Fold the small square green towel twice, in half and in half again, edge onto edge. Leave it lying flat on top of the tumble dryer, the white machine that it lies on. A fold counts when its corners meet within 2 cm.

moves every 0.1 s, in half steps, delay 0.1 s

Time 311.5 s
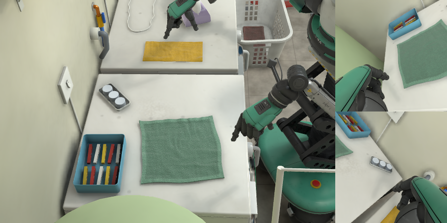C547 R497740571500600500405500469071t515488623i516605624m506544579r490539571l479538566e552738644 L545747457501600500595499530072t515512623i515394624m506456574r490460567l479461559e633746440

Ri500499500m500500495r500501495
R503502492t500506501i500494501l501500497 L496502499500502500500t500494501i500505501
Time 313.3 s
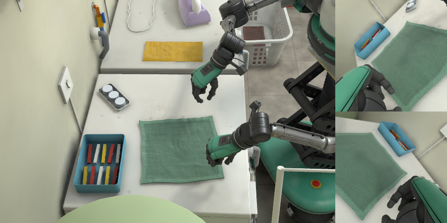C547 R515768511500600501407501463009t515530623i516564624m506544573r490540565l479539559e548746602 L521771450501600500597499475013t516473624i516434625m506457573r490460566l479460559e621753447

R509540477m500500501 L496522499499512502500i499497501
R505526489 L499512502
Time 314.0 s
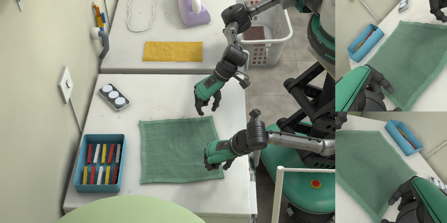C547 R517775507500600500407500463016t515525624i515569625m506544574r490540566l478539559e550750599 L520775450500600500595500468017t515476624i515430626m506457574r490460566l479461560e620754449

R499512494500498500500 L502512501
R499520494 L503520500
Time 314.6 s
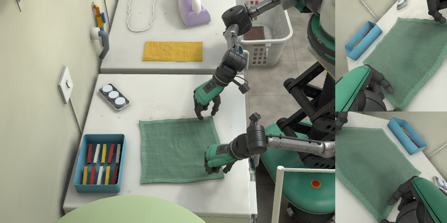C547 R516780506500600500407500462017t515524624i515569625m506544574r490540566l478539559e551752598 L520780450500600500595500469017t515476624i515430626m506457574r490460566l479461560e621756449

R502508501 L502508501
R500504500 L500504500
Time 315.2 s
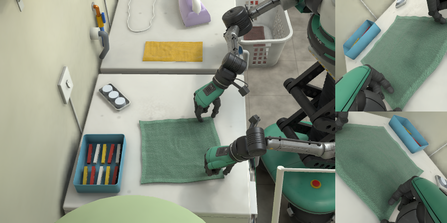C547 R516783506500600500407500462017t515524624i515569625m506544574r490540566l478539559e551753598 L520782450500600500595500469017t515476624i515430626m506457574r490460566l479461560e622757449

R502504501 L502504501
R502506501 L502504501
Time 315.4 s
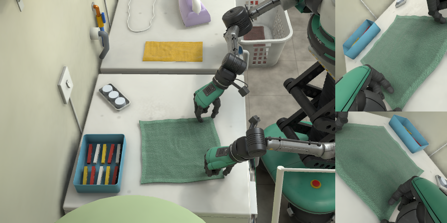C547 R516783506500600500407500462016t515524624i515569625m506544574r490540566l478539559e552753599 L520783450500600500595500469017t515476624i515430626m506457574r490460566l479461560e622757449

L500504500
hold
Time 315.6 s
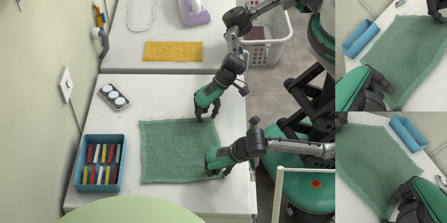C547 R516783506500600500407500462016t515525624i515569625m506544574r490540566l478539559e552753599 L520783450500600500595500469017t515476624i515430626m506457574r490460566l479461560e622757449

Ri499501500
Ri499501501
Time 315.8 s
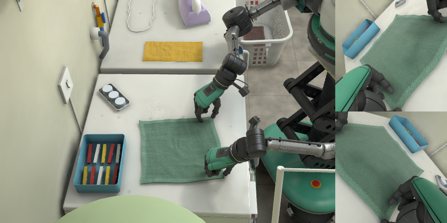C547 R516783506500600500407500462016t515525624i515569625m506544574r490540566l478539559e552753599 L520784450500600500595500469017t515476624i515430626m506457574r490460566l479461560e622757449

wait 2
R499506502 L500502500
R499508502t501499500 L500504500501502498500
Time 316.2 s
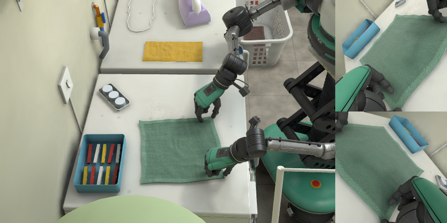C547 R517783506499600500407499462016t515525624i515569626m506544574r490540566l478539559e552753599 L520784450500600500595500469017t515476624i515430626m506457574r490460566l479461560e622757449

L500504500
R499506502 L500504500i500501499
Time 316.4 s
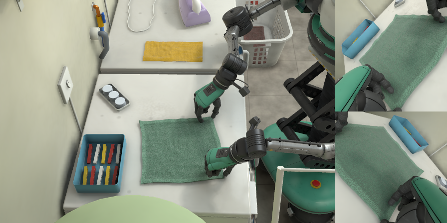C547 R516783506499600500407499462016t515524624i515568626m506544574r490540566l478539559e552753599 L520784450500600500595500468017t515476624i515430626m506457574r490460566l479461560e622757449

Rt500499501i499502500 L500504500500500500500
hold
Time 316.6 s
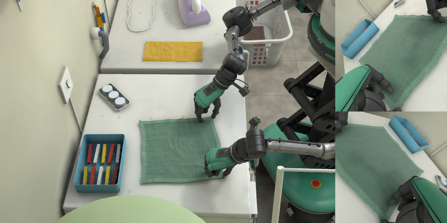C547 R516783506499600500407499462017t515524624i515568626m506544574r490540566l478539559e552753599 L520784450500600500595500468017t515476624i515431625m506457574r490460566l479461560e622757449

Lt500499500
Ri500503500 Lt500495499i500505499m500500499r500500498l500500499
Rt500501500i500501500 Lt501490498i501509498m500500497r500500497l500500497
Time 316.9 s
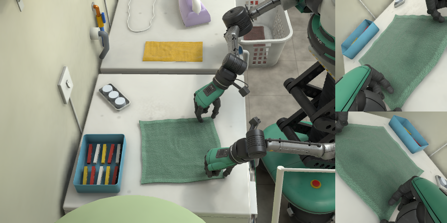C547 R516783506499600500407499462017t515524625i515569625m506544574r490540566l478539559e552753599 L520784450500600500595500468017t515475624i515431625m506457574r490460566l479461560e622757449

R499506502501502498500t499506499i500496500 L497504500t502481495i503518495
R497508500 L494504498t503472490i505527490m500500497r500500497
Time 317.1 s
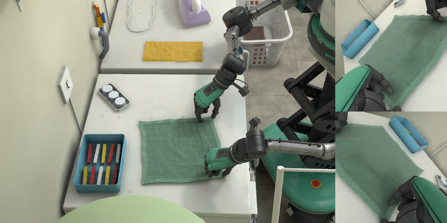C547 R516783506500600500407500462017t516525625i515569625m506544574r490540566l478539559e552753599 L520784450500600500595500468011t515471623i515435624m506457573r490460565l479461558e622757449

R496508499t500506500 L493502500500498500500t503474489i504526489m500500497r500500497l501499498
R496506499t500504500i500495500 L493500500t502477490m500500497l501499498
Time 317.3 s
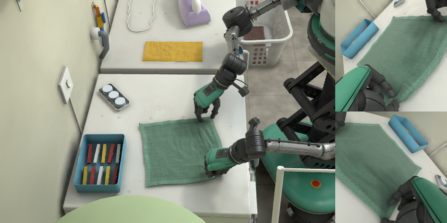C547 R516783506500600500407500463012t515528624i515567625m506544574r490540566l478539559e552753598 L520785450500600500595500468000t517461621i517444622m506457571r490460563l479461557e621757450

R494506498t500503500i500495500 L492502501t502476489i504523489m500500497r500500497l501499498
R493506500t500504500i500495500 L492502501t502475488i504524488m500500497r500500497l500500498
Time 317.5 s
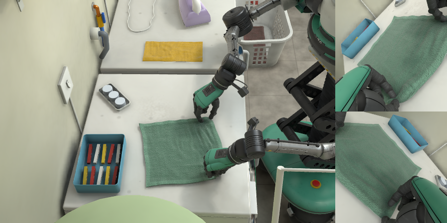C547 R516783505500600500407500463008t515531624i515565625m506544574r490540566l478539559e552753598 L519785450500600500595500469000t517461621i518445622m506457569r490460561l479460555e621757450

R493504500t500504500i501495500 L492504501t502474487i504526487m500500497l500500498
R494504498t500504500i500495500 L493504503t503473487m500500497r500499497l500500498
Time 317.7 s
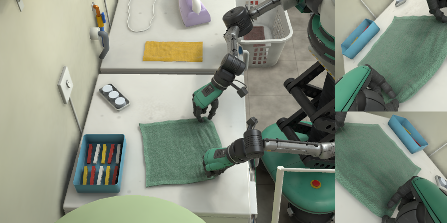C547 R515783505500600500407500463005t515533624i515562625m506544574r490540566l478539559e552753598 L518785451500600500595500469000t516461622i517445623m506456567r491460560l479460554e620757450

R492506497t500504500i500495500 L492504504t503472487i505526486m500500497l500499498
R492504497t500504500i501495500 L492504504t503471486i505527485m500499498
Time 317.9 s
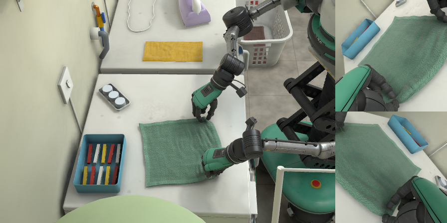C547 R514783505500600500407500463001t515535624i516559626m506544574r490540566l478539559e552753597 L518785451500600500595500469000t517461622i517445623m506456566r491460558l479460553e620757450

Rt500505500i501495500 L493504503i505528485m500499498r499499499l500499499
Rt500505500i501495500
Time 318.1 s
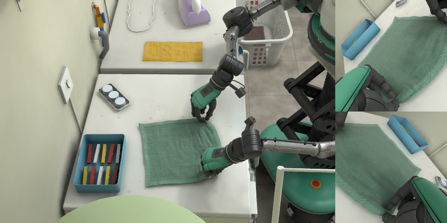C547 R513783505500600500407500463000t515537625i516556626m506544574r490540566l478539559e552752597 L517784451500600500595500469000t516461622i517445623m507456564r491459557l479459552e619757451

Rt500507499i501494499 Lt503470485m500499499r499499499
R498506499t500502499i501493498 Li506529484r500499499
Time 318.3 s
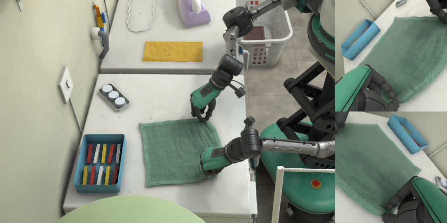C547 R513783505500600500407500463000t515537625i516555626m506544574r490540566l478539559e552752597 L516784451500600500595500469000t516461622i517446624m507455563r490458557l478458551e618757451

Rt500512497i501490497
R506502499500500497500t502526490i504477490m500500497r500501498l501500498 L506502499r500499499
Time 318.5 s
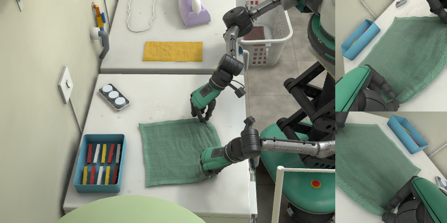C547 R513783505500600500407500463000t516537626i516554626m506544574r490540566l478539559e552752597 L516784451500600500595500469000t516461623i517446624m507455562r490458556l478458551e618757451

R517498500t504538482i507466481r500500497 L516498499498502499500t503469484
R532494500t504541479i508462478m500500497r500500497l501500497 L532494500
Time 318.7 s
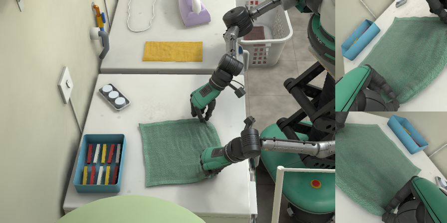C547 R514783505500600500407500463000t515537626i516554626m506544574r490540565l479539559e552752597 L517784451500600500595500469000t516461623i516446624m507455562r490458556l478458551e619757451

R546490501m500500497r500500497 L548490502
R556488501m500500497r500500497l501500498 L558488502
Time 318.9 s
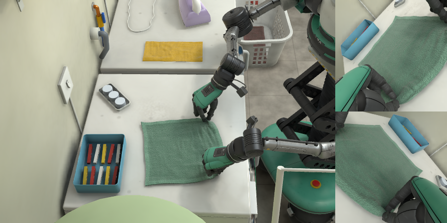C547 R516782505501600500407501463000t516538625i516553626m506544571r490540563l479539557e552753597 L519784451500600500595499468000t516461623i516446624m507455562r490457556l478458551e621757450

R560488501m500500497r500500497l501500498 L560488501
R560490501m500500497r500500497l500500498 L558492502t503468484i506530483
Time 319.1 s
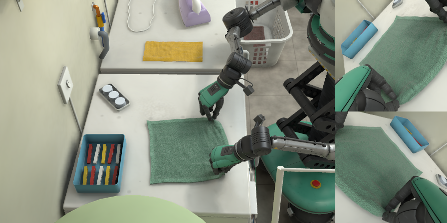C547 R522781505501600500407501463000t516539625i516554626m506544569r490540562l479539556e552754598 L525783451500600499595500468000t516461623i516446624m507455562r490457556l478458551e627758447

R558492502m500500497l500500498 L558492502
R556490501m500500497r500501497l500500498 L556488504
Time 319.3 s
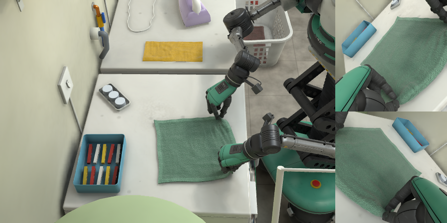C547 R528780505501600500407501463000t516539625i516554626m506544568r490540560l479539554e553755598 L531782451500600499595500468000t516461623i516446624m507455562r490457556l478458551e633757445

R556484501m500500497l500501498e500498493 L555482502
R537474500e493480493 L534472500
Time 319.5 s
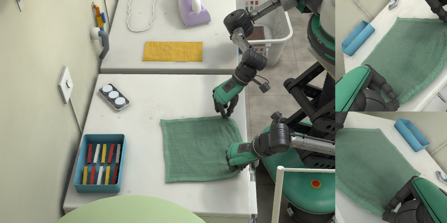C547 R534779505501600500407500463000t516539625i516554626m506544566r490540559l479539553e553756597 L537781452500600499595500468000t516461623i517445624m507455562r490457556l478458551e639757443

R506460499m500501498r499501499l500501499e483462496 L506458499
R478452499l500501499e482456497 L478452499
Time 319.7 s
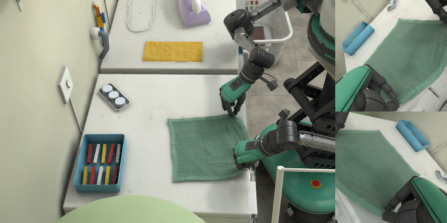C547 R539777505501600500407500463000t516539625i516554626m506544564r490541557l479540552e552754597 L542778452500600499595500468000t516461623i517445624m507455562r490457556l478458551e643755442

R464454502r500501499e487464498 L463456500
R458460500r500502499l500501499 L457460499
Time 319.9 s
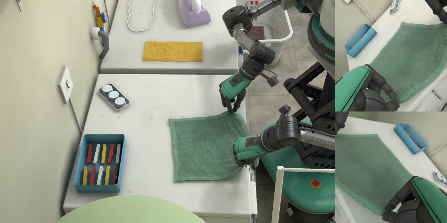C547 R537772505501600500407501463000t516539625i516554626m506545563r490541557l478541552e551750596 L540773451500600500595500468000t516461623i517445624m507455562r490457556l478458551e640754442

R454464499 L454464499
R457472499 L458472500
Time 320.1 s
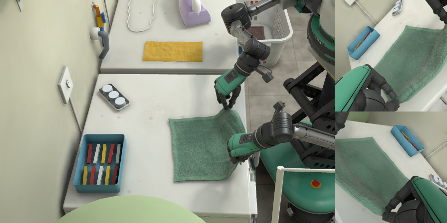C547 R533768505501600500407501463000t516539625i516554626m506545563r490542556l478541551e550747596 L535769451501600500595499468000t516461623i517445624m507455562r490457556l478458551e634753443

R464480499 L466482500
R478492499 L478490499
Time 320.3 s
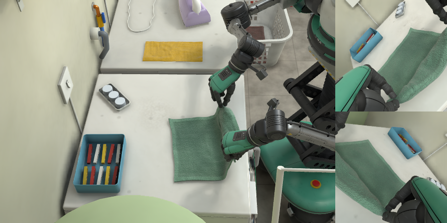C547 R528765505501600500407501463000t516539625i516554626m506545563r490543556l478542551e549745596 L531766451501600500595499468000t516461623i517445624m507455562r490457556l478458551e628752444

R493496500
hold
